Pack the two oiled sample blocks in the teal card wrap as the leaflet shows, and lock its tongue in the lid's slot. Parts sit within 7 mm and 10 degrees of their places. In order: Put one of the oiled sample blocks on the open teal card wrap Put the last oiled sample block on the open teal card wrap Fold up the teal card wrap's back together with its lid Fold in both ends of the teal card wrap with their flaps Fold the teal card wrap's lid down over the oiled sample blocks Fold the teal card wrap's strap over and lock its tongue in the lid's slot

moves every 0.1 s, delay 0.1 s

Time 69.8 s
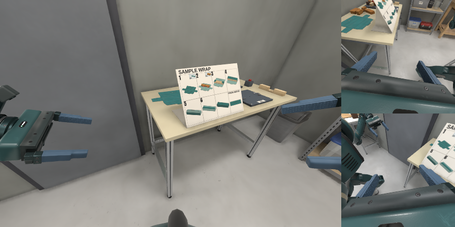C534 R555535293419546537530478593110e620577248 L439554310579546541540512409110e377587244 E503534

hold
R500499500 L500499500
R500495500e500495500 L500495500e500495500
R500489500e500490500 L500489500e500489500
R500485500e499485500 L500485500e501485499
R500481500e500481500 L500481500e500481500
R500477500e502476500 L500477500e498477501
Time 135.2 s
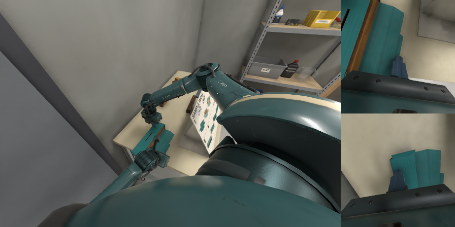C544 R471639371504599511587502451000e532548351 L486648327527581552590498456000e426600239 E458544

hold
R506509499 L495503500
R508509498 L495503499500500501500
L495501499
L496500499499500501500
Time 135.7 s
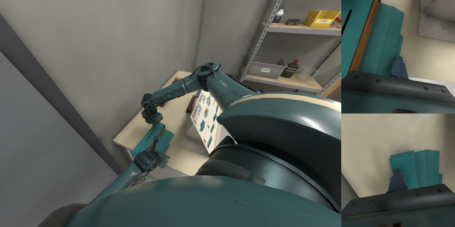C544 R472639371504599510587501451000e533547351 L486647326527581552590498456000e425600238 E458544

hold
hold
hold
L498499501
L497496501
L497492501
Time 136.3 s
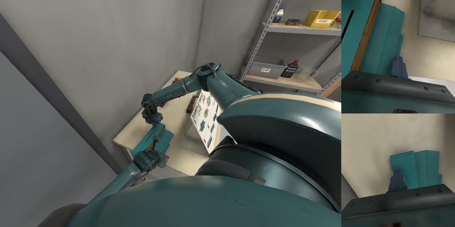C544 R472639371504599510587501451000e533547351 L485646326527581551590498456000e425599238 E458544

L496490502
L495488503
L493486504
L490485505
L488485507
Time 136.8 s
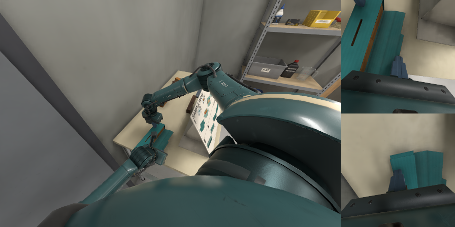C544 R472639371504599510587501451000e533548351 L483639327527582551590498456000e422597240 E458544

L486485509
L483487510
L480490511
L478494512
L476499512
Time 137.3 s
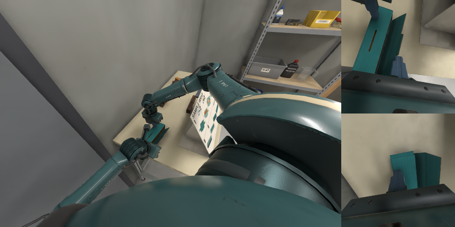C544 R472639371504599510587501451000e533548351 L475631331528581551590498455000e417593242 E458544

L479503510500499501512
L498501502500500502500
L518499493500500502524
L528497490
L527498492
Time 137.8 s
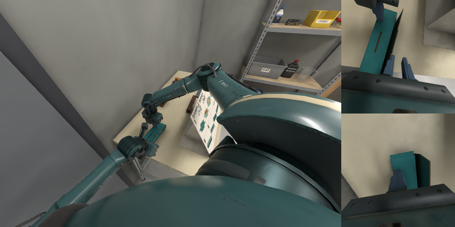C544 R472639371504599510587501451000e533547351 L477631330526582552590500456026e418593242 E458544

L521503502
L516509511500500500500
L510515514
L506517512500500500494
L501511508499500498500
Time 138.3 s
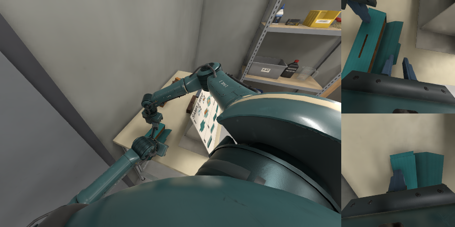C544 R472639371504599510587501451000e533547351 L485636334525582552590500456023e426594246 E458544

L498504504498500496490
L496501503497500493500
L496502503495500490500
L498507502495500489500
L500512500496500491500
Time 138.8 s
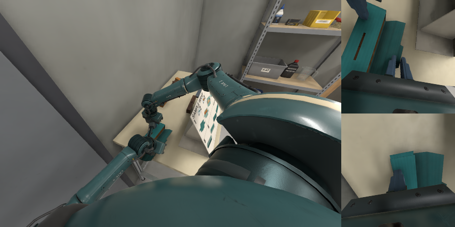C544 R472639371504599510587501451000e533548351 L484637335538580546588484456014e425594246 E458544

L501517499496499493500
L500518500496499495500
L498517501
L497515502
L497509502
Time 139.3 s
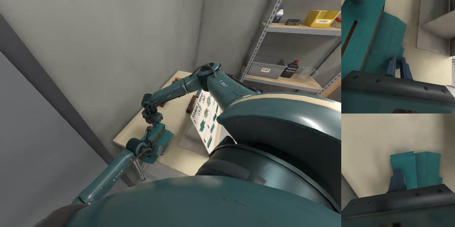C544 R473639371504599510587501451000e533547351 L485645335544579543587474457013e428596244 E458544

L495503503500500501500
L494502503503500506500
L496503502506500513500
L499505501507500515500
L501506501507500514500
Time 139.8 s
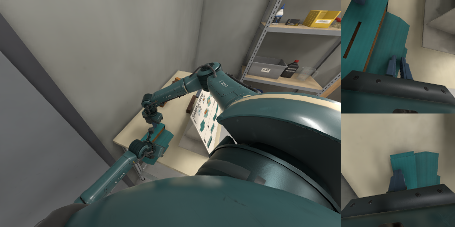C544 R472639371504599510587501451000e533547351 L483647336532581549589491456013e428596245 E458544

L501505501505500510500
L501503501502500505500
L501490501502500506500
L502476499503500509500
L504476489499499512500e495489511
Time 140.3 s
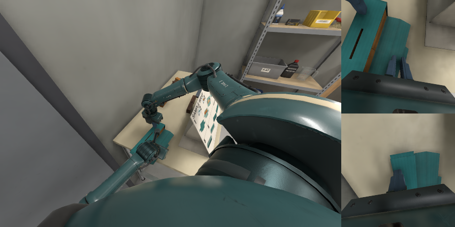C544 R472639371504599510587501451000e533547351 L484642335518581555589510456013e428595245 E458544

L505487480495498514487e496483517
L509498483498499513500e501484517
L512507490501500510500e506489513
L508518495501500505500e505493509
L502523499e502495506
